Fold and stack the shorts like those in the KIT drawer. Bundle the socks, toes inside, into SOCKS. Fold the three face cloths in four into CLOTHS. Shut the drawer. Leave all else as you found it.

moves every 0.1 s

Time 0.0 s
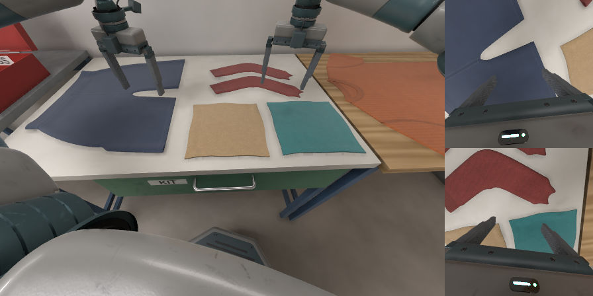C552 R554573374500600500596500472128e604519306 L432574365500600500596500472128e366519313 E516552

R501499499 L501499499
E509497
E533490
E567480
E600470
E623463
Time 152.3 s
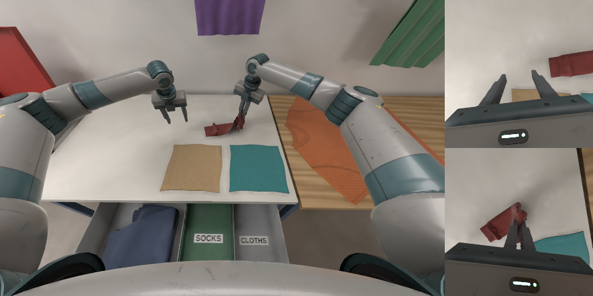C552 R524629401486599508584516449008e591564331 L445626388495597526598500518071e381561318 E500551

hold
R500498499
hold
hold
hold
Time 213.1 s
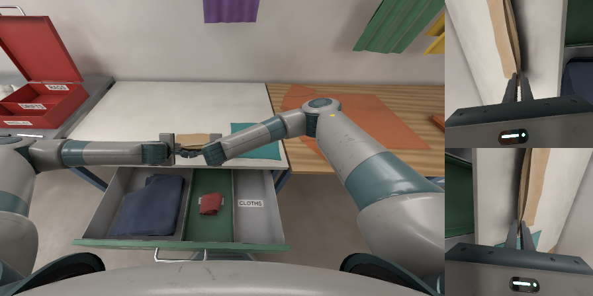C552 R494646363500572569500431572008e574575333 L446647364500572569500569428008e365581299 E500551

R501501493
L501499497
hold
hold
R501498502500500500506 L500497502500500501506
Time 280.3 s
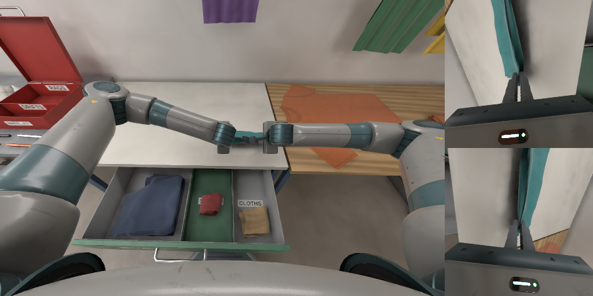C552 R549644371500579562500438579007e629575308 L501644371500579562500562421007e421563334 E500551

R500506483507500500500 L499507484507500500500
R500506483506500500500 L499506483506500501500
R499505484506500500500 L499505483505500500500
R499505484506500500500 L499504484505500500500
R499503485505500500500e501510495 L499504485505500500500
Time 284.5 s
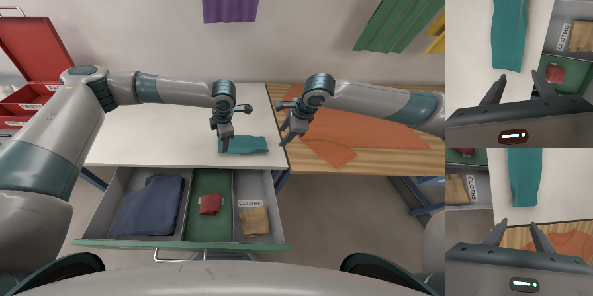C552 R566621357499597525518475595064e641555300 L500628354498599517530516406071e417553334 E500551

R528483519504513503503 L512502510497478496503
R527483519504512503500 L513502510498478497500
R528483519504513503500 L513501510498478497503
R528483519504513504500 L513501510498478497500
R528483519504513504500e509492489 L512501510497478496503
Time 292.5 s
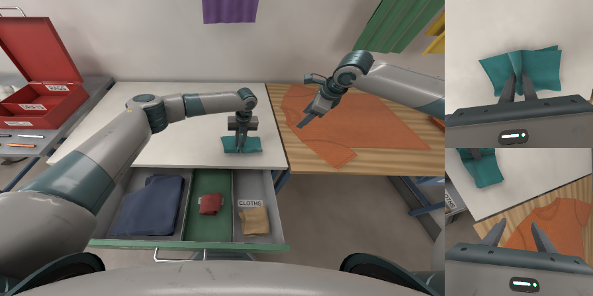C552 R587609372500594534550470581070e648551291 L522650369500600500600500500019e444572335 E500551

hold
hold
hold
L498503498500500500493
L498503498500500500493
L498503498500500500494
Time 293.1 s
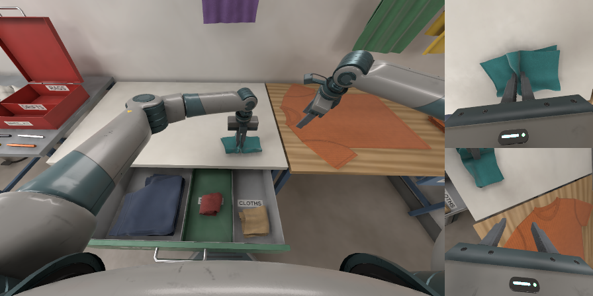C552 R587609372500594534550470581070e648551291 L522650369500600500600500500011e444572335 E500551

L499503498500500500494
L499503498500500500495
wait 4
L499496498
L499489498
L499482499
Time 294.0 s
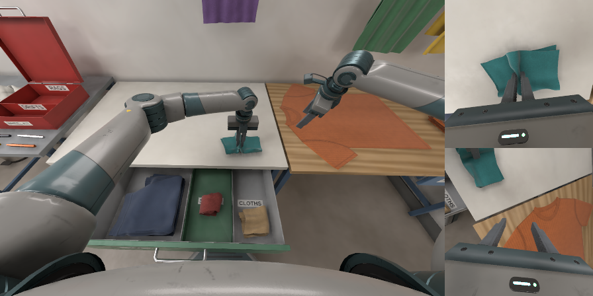C552 R587609372500594534550470581070e648551291 L522649369500600500600500500010e444572335 E500551

L499477499
L500473498e501483503
L501471496
L504470494
L506468491
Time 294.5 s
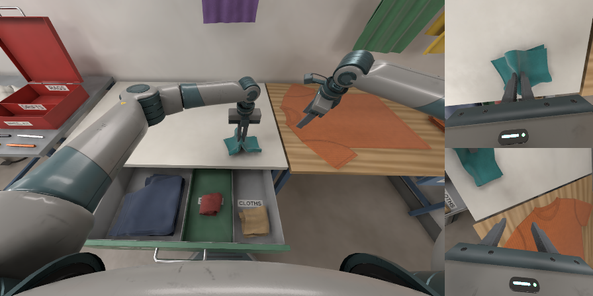C552 R587609372500594534550470581070e648551290 L523639368500600501600500500010e443565336 E500551

L510467488
L512465486
L514464483
L515465483
L511473487
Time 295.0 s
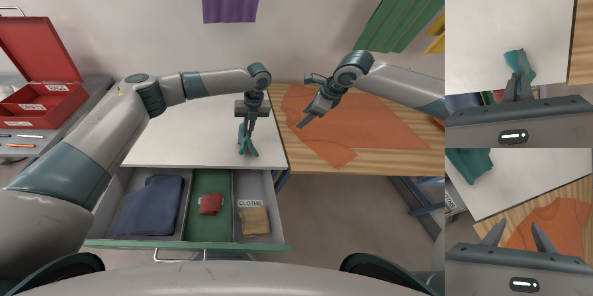C552 R587609372500594534550470581070e648551290 L528625362500600501600500500010e446558336 E500551

hold
L501494496499500500500
hold
hold
hold
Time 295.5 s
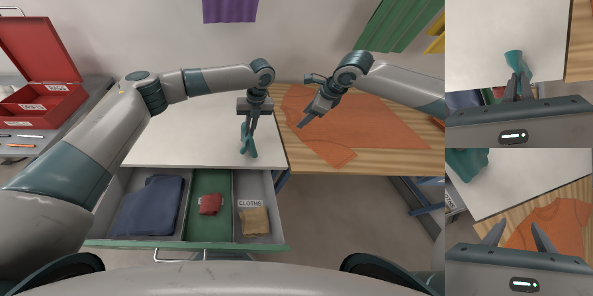C552 R587609372500594534550470581070e648551290 L529622361500600500600500500010e448557336 E500551

hold
hold
L488499482
L476500466e470501501
L466501453e461501501
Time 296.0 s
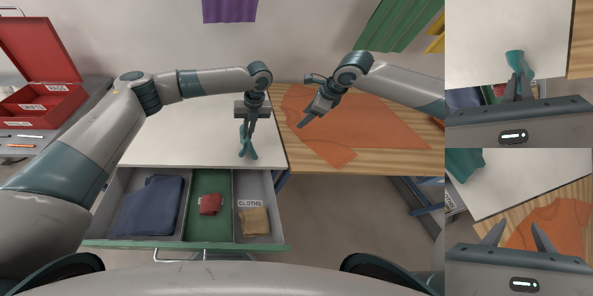C552 R587610372500594534550470581070e648551290 L527623357500600500600500500010e443557336 E500551

L463502448
L464503448
L466505449
L468506450
L470507452
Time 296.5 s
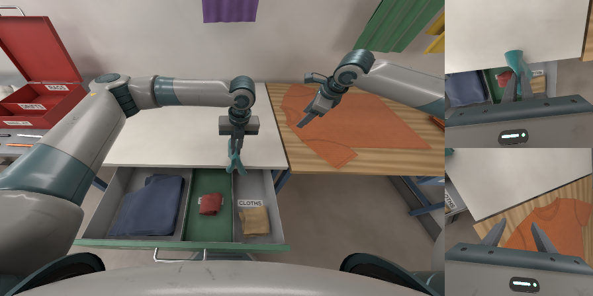C552 R587609372500594534550470581070e648551290 L512624335500600501600500500010e428558336 E500551

L472508453
L475509455
L477510456499500501500
L479512457
L480516457500500502500
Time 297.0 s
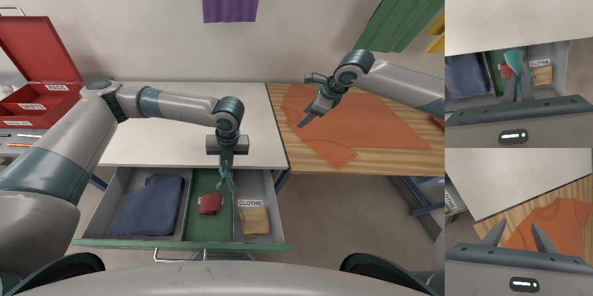C552 R587609372500594534550470581070e648551291 L503628318500600500600500500010e421562335 E500551

L481519457
L482523457500500502500
L483525458499500502500
L483527460499500502500
L485528462
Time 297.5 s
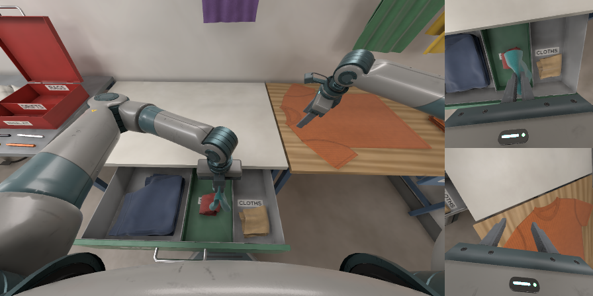C552 R587609372500594534550470581070e648551291 L497637303498600500600502500010e420570333 E500551

L487529465500500502500
L489530469e504525494
L491529474500500502500e505523494
L493528478e504523493
L495527483500500503500e507521495
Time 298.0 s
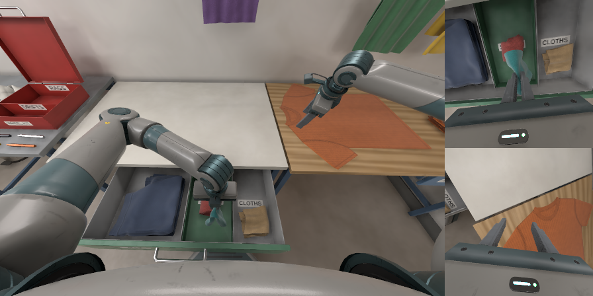C552 R587609372500594534550470581070e648551291 L493649292495600500600505500010e422581331 E500551

L496527487500500504500
L497528489500500505500
L497528491500500506500
L497527492500500506500
L497526493500500506500
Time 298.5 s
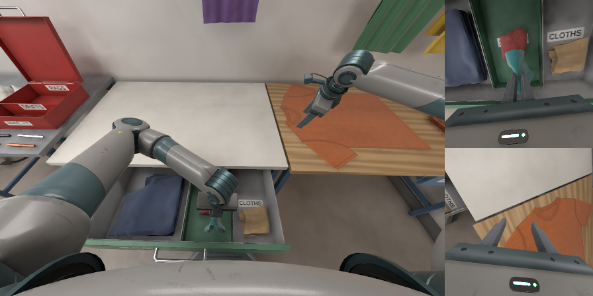C552 R587609372500594534550470581070e648551291 L492662287488599500599512500010e426589329 E500551

L497523494500500505500
L498520495500500505500
L500515497500500505500
L503512499
L509510499500500504500
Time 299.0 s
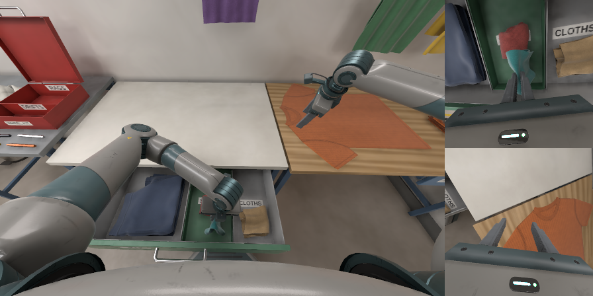C552 R587609372500594534550470581070e648551291 L492669286482598499598518500010e431594327 E500551

L514509499
L519507499501501504500
L523506499
L526506499501500503500
L529506499500500503500e535502498
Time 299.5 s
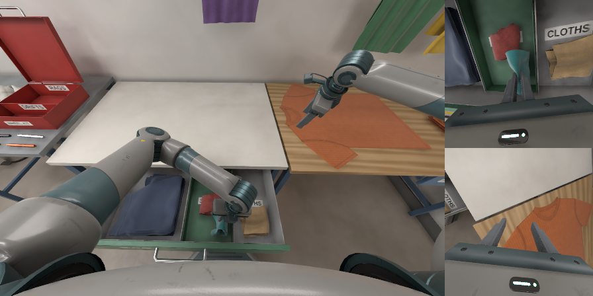C552 R587609372500594534550470581070e648551291 L501672286477597500597523500010e441597326 E500551

L529505499500500503500
L529505499500500503500
L528505499500500503500
L526505499500500503500
L524505499
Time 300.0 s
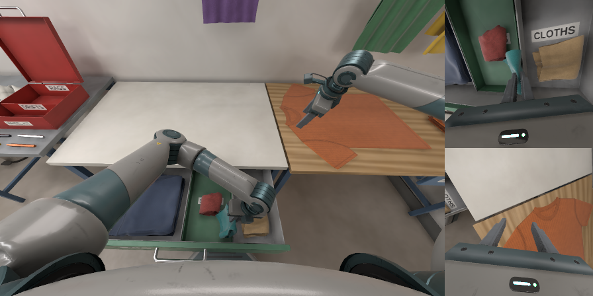C552 R587609372500594534550470581070e648551291 L512675286473596500596527500010e455598324 E500551

L522506499501500502500
L521506499
L521507499
L520507499500500501500
L520507500500500501500
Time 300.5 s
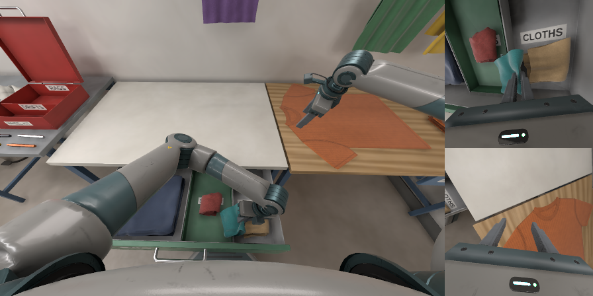C552 R587609372500594534550470581070e648551291 L521678286471596500596529500010e464600322 E500551

L519506500
L519506499500500501500
L519506499500500501500
L519506499
L518506499
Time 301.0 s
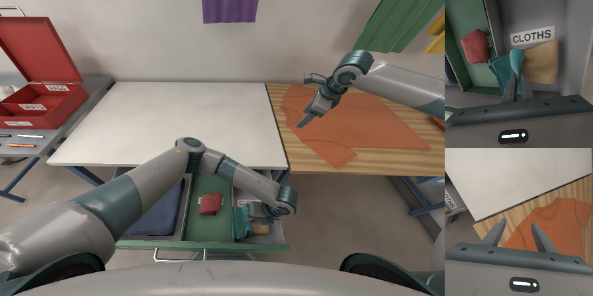C552 R587609372500594534550470581070e648551291 L529681286469595500595531500010e471602318 E500551

L518505499e520499493
L518505499
L518505499
L518505500
L518505499
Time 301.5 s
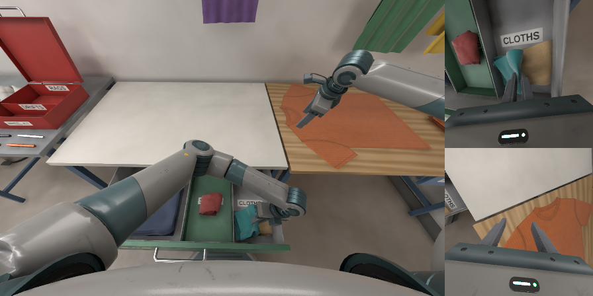C552 R587609372500594534550470581070e648551291 L536683286469595500595531500010e478602315 E500551

L518505499
L517504499
L512503499
L506501500501500500500
hold
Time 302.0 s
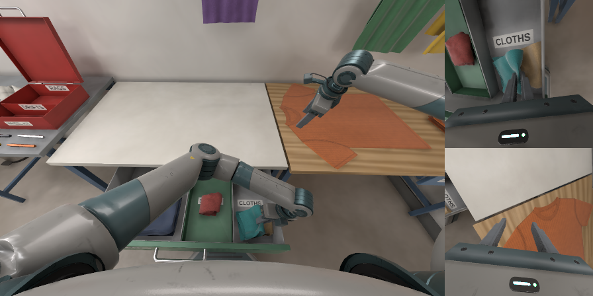C552 R587609372500594534550470581070e648551291 L542685286469595500595531500010e483602313 E500551

hold
hold
L503500500500500497500
L507500501500500494500
L510501503500500491500
L511500503500500490500
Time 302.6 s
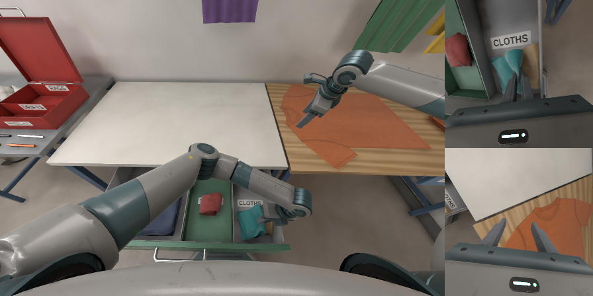C552 R587609372500594534550470581070e648551291 L543685287474597500597526500010e482603313 E500551

L508500502500500492500
hold
hold
hold
hold
hold
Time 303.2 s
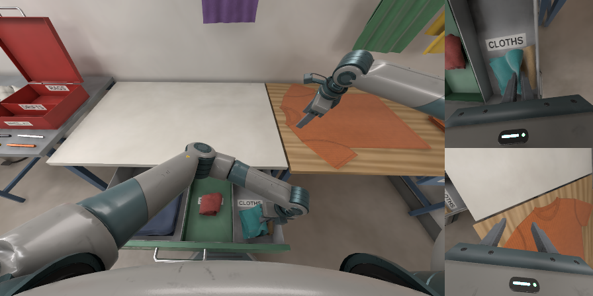C552 R587609372500594534550470581070e648551291 L546685287480598500598520500010e480603314 E500551

L498499500500500499510
L496499500500500499515
L495498500
L495497499
L498495499500500498500
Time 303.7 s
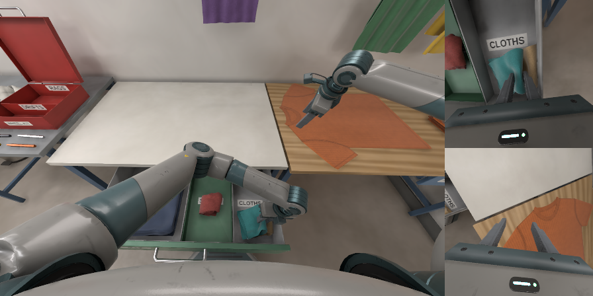C552 R587609372500594534550470581070e648551291 L545685287481598500598519500025e479603315 E500551

L501492499500500496500
L504487499500500495500
L506483499500500494500
L506479499500500494500e495490508
L505476499500500494506e494488509
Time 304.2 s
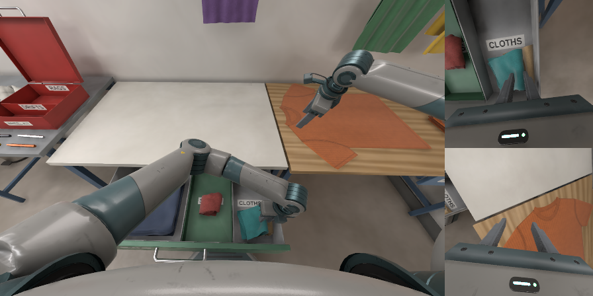C552 R587609372500594534550470581070e648551291 L546679287488599500599512500025e476601317 E500551

L503471500500500494500
L499468500500500494504
L496464500500500494500
L493460500500500495505
L491459499500500495500
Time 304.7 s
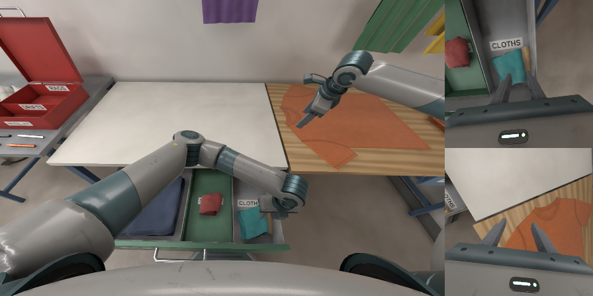C552 R587610372500594534550470581070e648551291 L546666287496600500600504500040e472596321 E500551

L488459500500500496500
L485462501500500497500
L482464503500500498503e483480514
L477466506
L473467509
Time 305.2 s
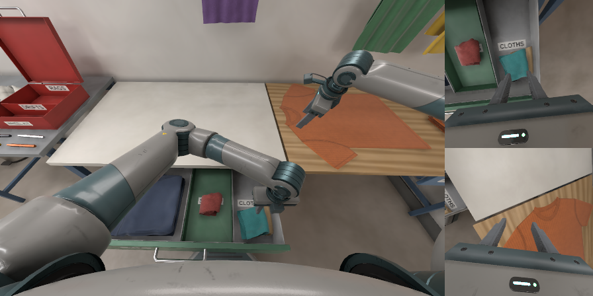C552 R587609372500594534550470581070e648551291 L539651289500600500600500500043e465589327 E500551

L467468513
L463469516500500501503
L458470519
L454471522
L450472524
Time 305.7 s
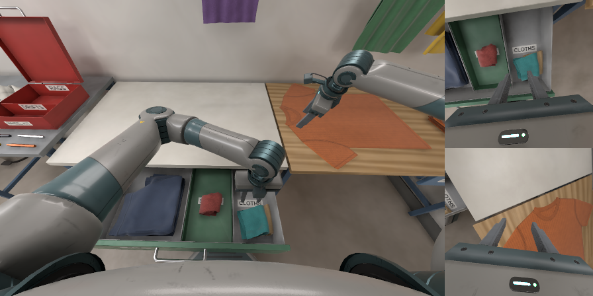C552 R587609372500594534550470581070e648551291 L524639296500600500600500500046e450581332 E500551

L446473526500500500504
L442474528
L442477529
L457483521
hold
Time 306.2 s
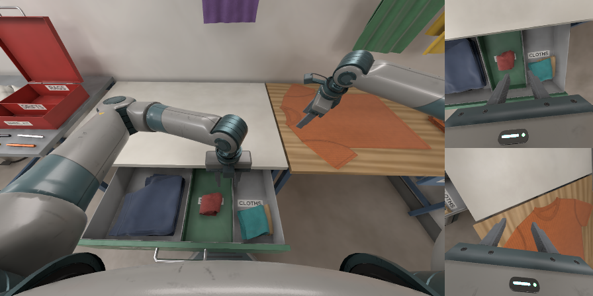C552 R587609372500594534550470581070e649551291 L504630307501600500600499500050e425573333 E500551

L491496503
hold
hold
hold
hold
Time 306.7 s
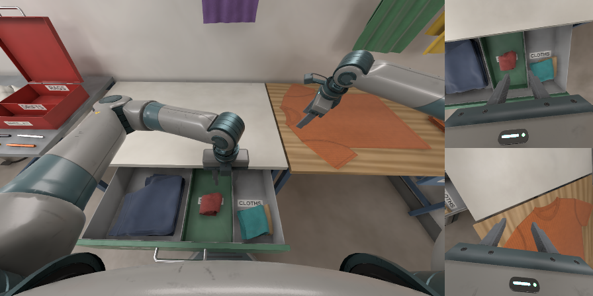C552 R587609372500594534550470581070e648551291 L503630307500600500600500500050e423572333 E500551

E500498
E500482
E500455
E500431
E500424
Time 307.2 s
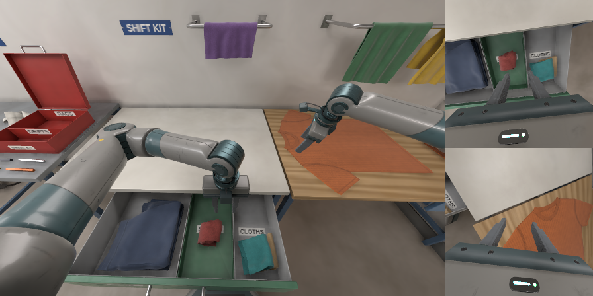C541 R587614370500594534550470581070e648555288 L503634305500600500600500500050e423577331 E500541

E500441
hold
hold
hold
hold
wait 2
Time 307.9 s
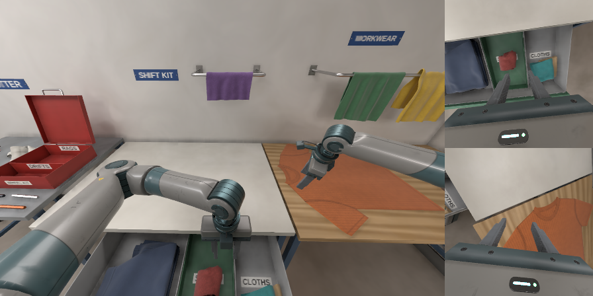C532 R587618368500594534550470581070e648560287 L503639304500600500600500500050e423581330 E500532

R494498503503498499497 L495494515503506502500
R489498507505496498500 L491488531507511503503
R484497510507495497500 L488484544510516504500
R482497511508494497500 L487482548512518504500
R481496511509494497500 L487482549512518504500
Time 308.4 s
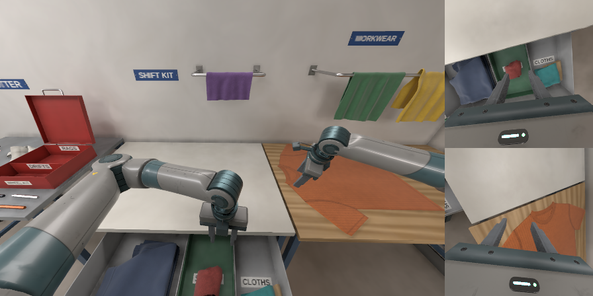C532 R584618371501592540545464581067e647560289 L500635315497600509599504486053e420575331 E500532

R482495511509494497497 L488481548513518504500
R482494512510494497500 L489481547513518505500
R482494512509494496500 L490481547513518505504
R482494512509494496500 L490481546512518505500e486474499
R482493513509495497497e491501511 L490481545512518505500
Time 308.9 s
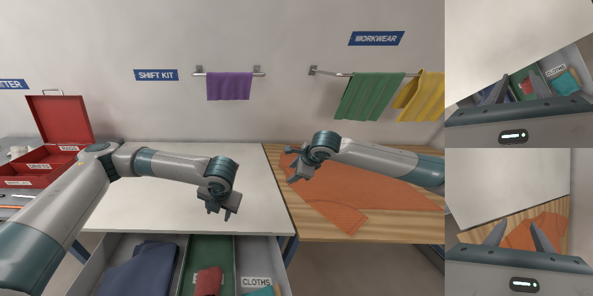C532 R577616376501586551537452580064e644561292 L496628335495596527592515463057e416565331 E500532

R481493513509495497500e491501511 L491480544512518504500
R480491513510494497500 L493480543513519504503
R480493512509494497500 L493481542513519504500
R481493512509494497500 L494481541513518505500
R481492513511495497500 L495480540514515507500
